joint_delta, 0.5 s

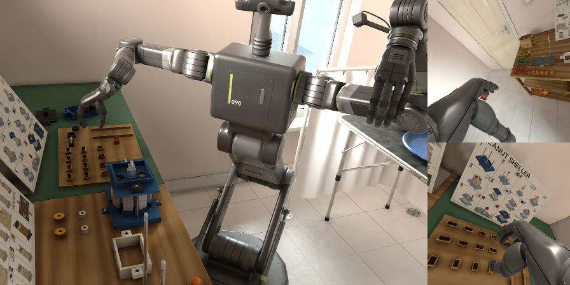R joints 110 105 -105 136 51 -96 93, 292 -490 150, 0 1 -100, 42 -91 -1, 42, tips 15 19 124, 24 75 125, 7 75 126, -10 41 66, -21 39 59. L joints 111 62 -48 91 81 -115 24, 419 395 478, 0 0 -100, -100 0 0, 96, tips 15 12 123, 21 -106 124, 4 -106 125, -13 -107 122, -28 -104 102. Torso joints 274. Base. Camera 1345 381 816, -82 -32 -47, -40 91 8

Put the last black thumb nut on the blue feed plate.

R470703489390438663334501t500501500i500500500m500500500r500500500l500500499 L499501500501500501500500 T501 B500500500
